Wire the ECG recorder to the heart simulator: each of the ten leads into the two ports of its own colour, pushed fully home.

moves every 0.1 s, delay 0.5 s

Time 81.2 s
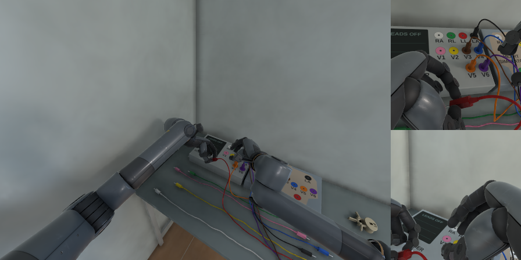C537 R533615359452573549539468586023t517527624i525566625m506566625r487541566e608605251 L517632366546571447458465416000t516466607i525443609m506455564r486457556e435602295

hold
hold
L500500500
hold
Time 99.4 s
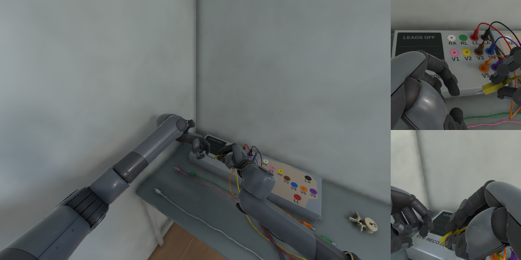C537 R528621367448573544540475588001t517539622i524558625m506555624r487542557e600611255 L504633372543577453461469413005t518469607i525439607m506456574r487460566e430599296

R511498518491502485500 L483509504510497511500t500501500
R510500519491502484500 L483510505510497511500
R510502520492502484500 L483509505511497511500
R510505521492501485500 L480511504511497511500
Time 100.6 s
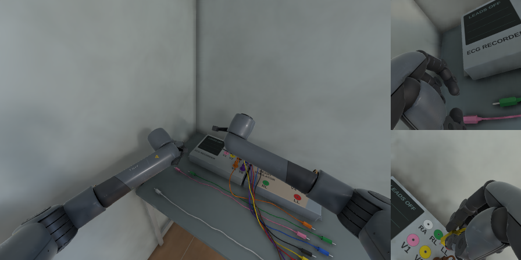C537 R545631392507599512533486593001t517539622i524558625m506555624r487542557e589590290 L475650381502600498481498402008t517471607i525436609m506456575r487460567e415603286

L501500500
hold
R499499500 L499500499
hold
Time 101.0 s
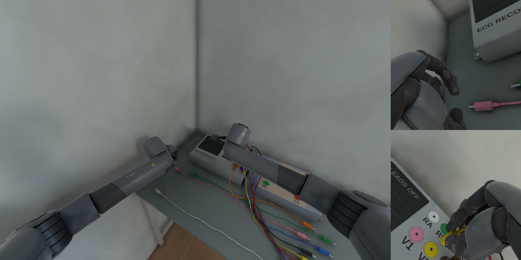C537 R546639394508599512533486593001t517539622i524558625m506555624r487542557e587592290 L470656383500600500482500402008t517471607i525436609m506456575r487460567e414605284

R499499500
R499499499
hold
hold
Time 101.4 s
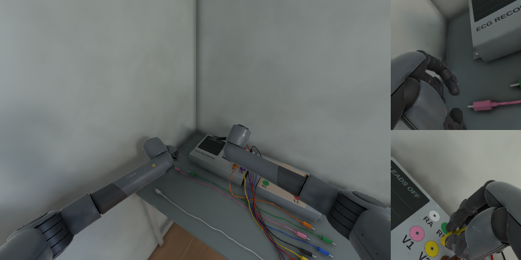C537 R546639394508599513533486593001t517539622i524558625m506555624r487542557e587592290 L470656382500600500482500402008t517471607i525436609m506456575r487460567e414605284

R500500500 L501501500
R500505501499500500500 L503505501500501500500
R501509501 L505511502500503500500
R501510500 L506516503500506500500
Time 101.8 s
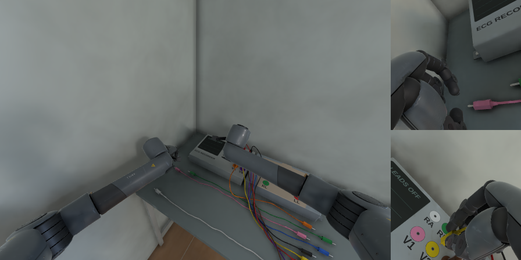C537 R546639394508599513533485593001t517539622i524558625m506555624r487542557e587592290 L470656382500600500482500402008t517471607i525436609m506456575r487460567e414605284

R500509500 L506519503501507501500
R500507500 L505520502501505500500
R500506499 L504520501500502500500
R500506499 L502516501
R500506500 L502510501t500497500i500503500
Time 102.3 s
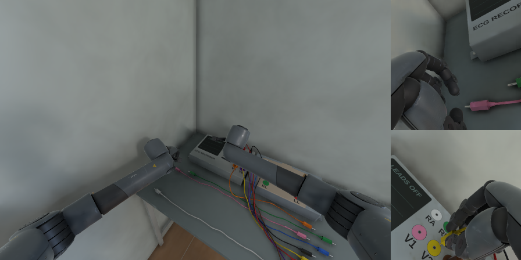C537 R546641394508599512533486594001t517539622i524558625m506555624r487542557e586593290 L472659383500600500479500402008t517471607i525436609m506456575r487460567e416605285

R500506500 L500504500t500495500i499505500
R500507499
R500509499 Li499505500
R500511500 Li500501500
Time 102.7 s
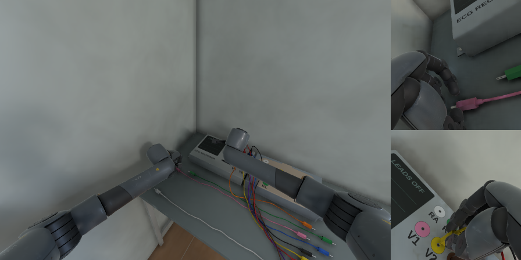C537 R546645394508599512533486594001t517539622i524558625m506555624r487542557e585594290 L474668384500600500473500404008t517471607i525436609m506456575r487460567e419607285

R500512500 Lt501499499i500503498m500500499r500500499
R501515499 Lm500500498r500500498
R501515499499500500500 Lt501497499i500505498m500500497
R501517499 Lt500496498m500500497r500500498
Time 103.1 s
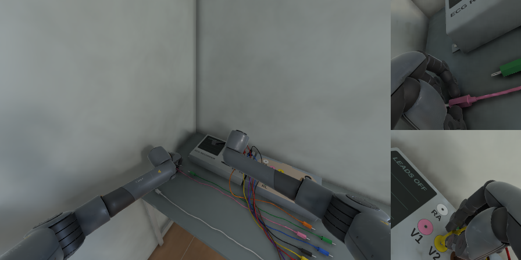C537 R546647395508599512533486594001t517539622i524558625m506555624r487542557e584595290 L474669384500600500473500404002t517466607i525441609m506456575r487460567e420607285

Lt500495498i499505498r500500498
Lt501494497i500506497m500500498r500499498
R501517500 Lt501493498i499507497m500500498r500499498
Lt501493497
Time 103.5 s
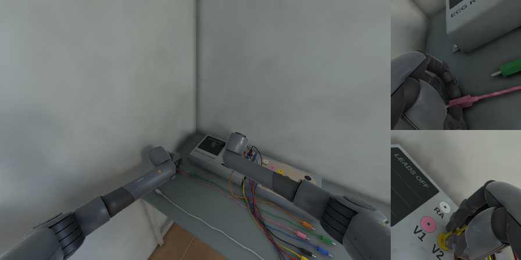C537 R546649395508599513532485593001t517539622i524558625m506555624r487542557e584596290 L474669384500600500473500404001t518467607i525442608m506456573r487460565e420607286

Lt501492497i499508496r500500499
Lt502492496i499508495m500500499r500500499
L501503504t502491496i499509495m500500498r500500498
L501504505i499509494m500500498
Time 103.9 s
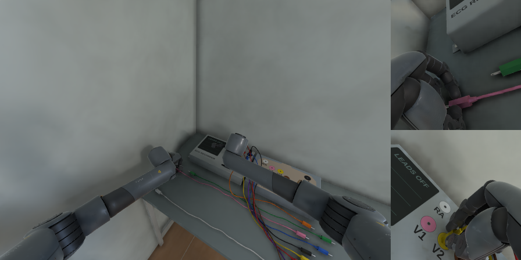C537 R546649396508599514532485593001t517539622i524558625m506555624r487542557e584596290 L474669385500600500473500404000t517466607i525443609m506456571r487459563e420607286

L501504505t502490496i499510494m500500497r500499498
Lt502489495r500499498
Lt503489495i499511493m500500498r500499498
Lm500499498r500499498
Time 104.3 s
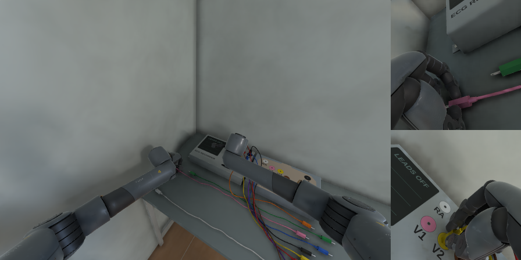C537 R546649396508599514532485593001t517539622i524558625m506555624r487542557e584596291 L474669385500600500473500404000t516466607i525443609m506456569r487459561e420607287

Lm500499498
Li499510494r500500498
R500512500t502516494i499491497m500492496 L501498502t502490496m500500499
R500503500t500501500i500499500m500499500 L502489501
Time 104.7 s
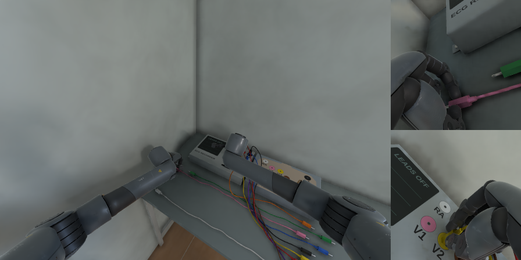C537 R546649396508599514532485593001t517539622i524558625m506555624r487542557e584596291 L474670385500600500473500404000t516466607i525443609m506456566r487458559e421607287

R500498500t500499500i500501500m500501500e504495501 L506478500499500499500
R500498500t500499500i500501500m500501500 L512469496498501498500t502491496
R501498499t500499499i500502499m500502499 L518466492495501496500i499509495
R501497499t500498500i500502500m500503500 L522469490492501493500e500490509
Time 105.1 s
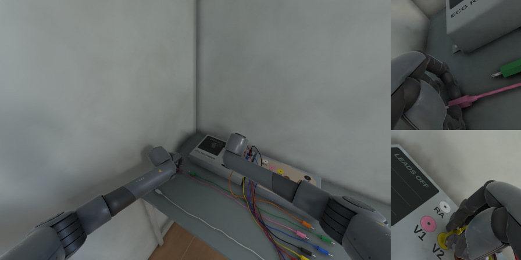C537 R546649396508599513532485593001t517539622i525558625m506555624r487542557e584596291 L474669385500600500473500404000t517466607i525443609m506455564r486457557e421607287

R500491500t500491500i501507499m500510499r500499504 L523475491490501491500t503492496e502490510
R499481498t500492501i501507499m500510500r500499505 L521480493489501490500
R498471493i500504500m500507500r500499505 L519484492489502490500i499508495
R495463486501500501500t500497501i500500501m500501501r500499505 L518485492490502490500
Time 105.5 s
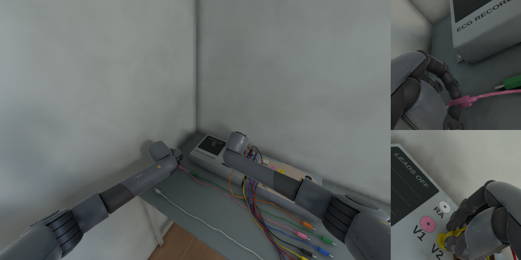C538 R546648394508599511533487594005t517537623i525561625m506557625r487542557e585595289 L478659383502600498472499404000t516466607i525443609m506455564r486457556e418605287

R494462480503500504500i500498500r500499504 L518486493490501490500
R493467475506499509500r500500503 L518488493489501490500
R493474475509498513500e527502477 L519489492489502490500
R493480477510498514500r500500501 L519489492489501490500
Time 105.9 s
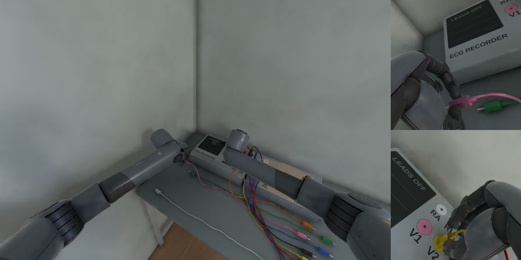C538 R546642393508599512532486594021t517529623i525568624m506567624r487541561e587593289 L487649379515597483470489405000t517466607i525443609m506455564r486457556e420601291

R493485478510498514500 L520489492489501490500
R493488479510498514500 L521489491489501490500t502491496i499509494
R493490479510498514500 L525488489490501490500
R493491479510498514500 L530487487491501491500
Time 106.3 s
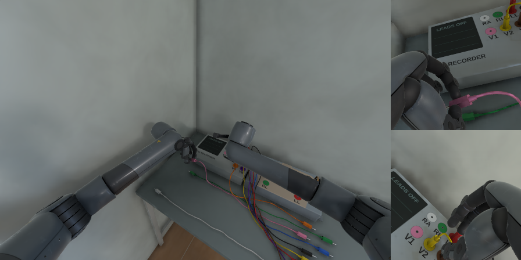C537 R543627385499598519533483593023t517527624i525566624m506567625r487540566e597592282 L496643375529590468465479409000t517466607i525443609m506455564r486457556e424600293

R492492478510498514500 L529488487494501493500
R492493477510498514500 L522491490496500496500
R489494473510498514500 L514495494
R485495469510498514500e501516464
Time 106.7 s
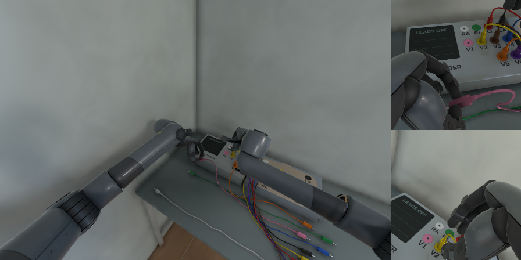C537 R539620376478592533535475591023t517527624i525566624m506566625r487540566e604596270 L505637371541579454460470413000t517466607i525443609m506455564r486457556e429600295

R483498472508498511500e497516470 L501500499
R484503481505498506500
R488505490502499503500
hold
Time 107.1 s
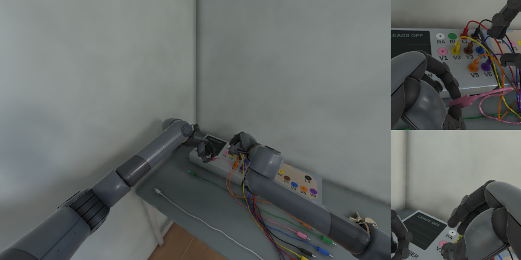C537 R535616367459579546538469587023t517527624i525566624m506566625r487540566e607603256 L517633366547570447457466416000t517466607i525443609m506455564r486457556e433600296

R498501500
hold
hold
hold
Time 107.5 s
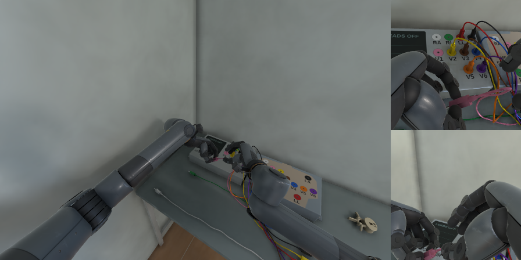C537 R529615357448568552540466585023t517527624i525566624m506566625r487540566e605609248 L517632366547571447457466416000t517466607i525443609m506455564r486457556e433600296

hold
R501501500 L500499498
R502501500 L500498497
hold
hold
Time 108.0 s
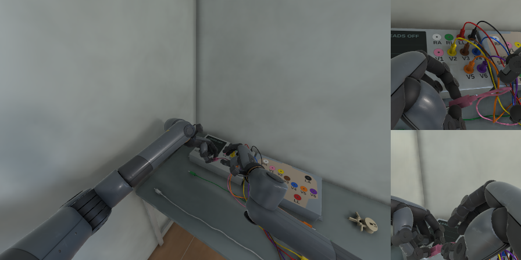C537 R528616356447568552540466585023t517527624i525566624m506566625r487540566e605609247 L517633366547571447457466416000t517466607i525443609m506455564r486457556e433600296

hold
hold
R497505503499499502500
R494511506498497505500
R492515508497496506500
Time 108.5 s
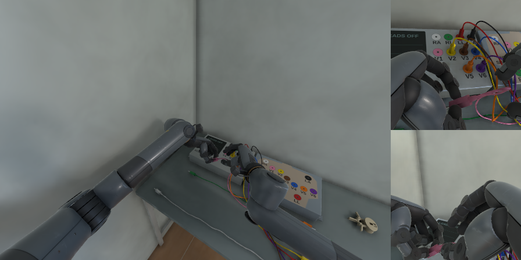C537 R528616356448568552540466585023t517527624i525566624m506566625r487540566e605609247 L517632365547571447457466416000t517466607i525443609m506455564r486457556e433600295

R491515509497497505500 L499500500
R489514508499498503500
R489514507t500503500i500498501m500497500
R491510505500500500500t500505500i500496501m500494500
R495506503t500505500i500495500
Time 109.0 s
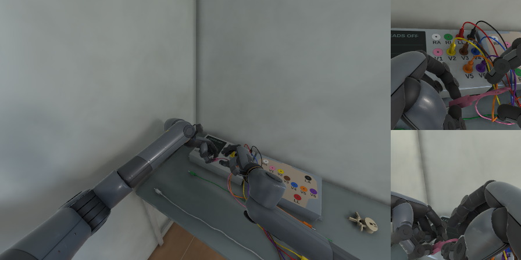C537 R525621359441566547539472588023t517527624i525566624m506566625r487540566e603610248 L517632365547571447457466416000t517466607i525443609m506455564r486457556e433600295

R498502501t500505500i499493500m500494500
Rt500505500i499494500m500495500
Rt500501499i500498499m500499499
Rt500510497i499493497m500495497r500500499
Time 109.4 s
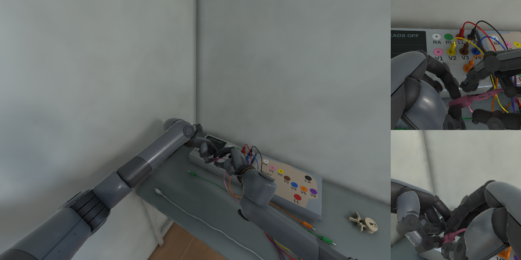C537 R521625362439565546538473588018t517530624i525565625m506564625r487540566e599614250 L517632365547571447457466416000t517466607i525443609m506455564r486457556e433600295

R500500500t501514496i499491497m500493497r500500497
Rt502518494i499488497m500490497
Rt503522491i499486495m500489495r500500497
Rt502520492i499488495m500490495r500500497 Lt502493497i500507496
